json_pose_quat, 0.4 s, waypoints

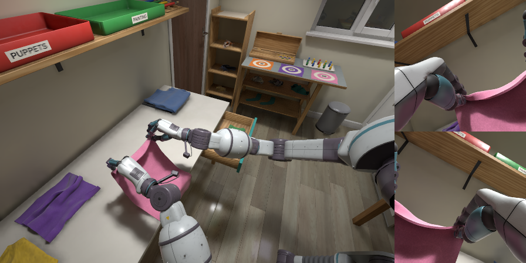R 898 -187 1017, 78 11 -61, 62 -2 79, 0, tips 22 45 155, 31 62 155, 7 64 154. L 901 27 1016, 78 -12 -62, -62 0 -78, 4, tips 21 -49 154, 31 -66 156, 6 -79 151. Base. Camera 462 324 1649, 26 -68 -68, -92 -39 4
{"right": {"position": [0.898, -0.187, 1.017], "rotation": [0.272, 0.625, 0.645, 0.346], "gripper": 0.000, "thumb": [0.022, 0.045, 0.155], "index": [0.031, 0.062, 0.155], "middle": [0.007, 0.064, 0.154]}, "left": {"position": [0.901, 0.027, 1.016], "rotation": [0.267, -0.618, 0.653, -0.346], "gripper": 0.004, "thumb": [0.021, -0.049, 0.154], "index": [0.031, -0.066, 0.156], "middle": [0.006, -0.079, 0.151]}, "base": [0.000, 0.000, 0.000]}

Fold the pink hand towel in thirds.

{"right": {"position": [0.955, -0.186, 0.969], "rotation": [0.251, 0.636, 0.653, 0.327], "thumb": [0.026, 0.087, 0.135], "index": [0.028, 0.036, 0.142], "middle": [0.007, 0.051, 0.148]}, "left": {"position": [0.957, 0.026, 0.967], "rotation": [0.246, -0.626, 0.665, -0.326], "gripper": 0.000, "thumb": [0.026, -0.086, 0.135], "index": [0.028, -0.036, 0.141]}}
